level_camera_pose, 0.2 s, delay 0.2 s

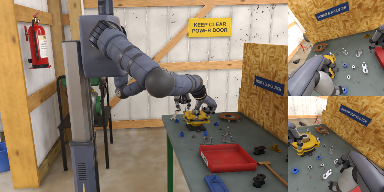R 270 386 1149, -12 96 27, 90 -1 44, 26, tips 15 18 124, 15 75 125, 6 43 74, -10 40 66, -22 39 60. L 203 388 1285, 13 96 -26, -90 0 -45, 26, tips 15 -18 124, 15 -75 125, 6 -44 74, -10 -40 66, -21 -39 60. Base. Camera 553, -1 24 97, 100 3 0
R567597537488596527590499544026t500500500i500500500m500500500r500500500l500500500 L551597571513596474410500455026t500500500i500500500m500500500r500500500l500500500 B500500500

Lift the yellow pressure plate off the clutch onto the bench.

R568597538488596526590499544026i499500500 L552597572513596474410500455026m500500499l499500500 B546504615
